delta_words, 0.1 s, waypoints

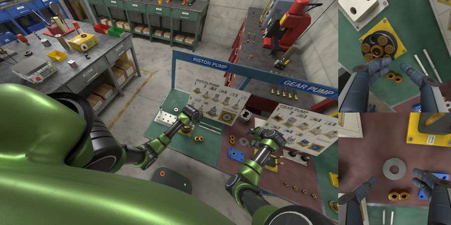R 592 819 279, 0 100 1, -24 1 -97, 76, tips 0 -47 145, 12 47 147, -12 46 147. L 186 780 387, 0 100 1, 90 0 44, 19, tips 0 20 146, 12 -14 145, -12 -18 146. Base. Camera 1701, 0 85 53, 100 0 0

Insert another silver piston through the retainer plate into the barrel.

R right 1 down 1 away 1 tipaway 0 open 1t500500500i500500500m500500500 L left 19 up 39 away 8 tipaway 0 open 6t500501499i500487507m500500500 B501500501
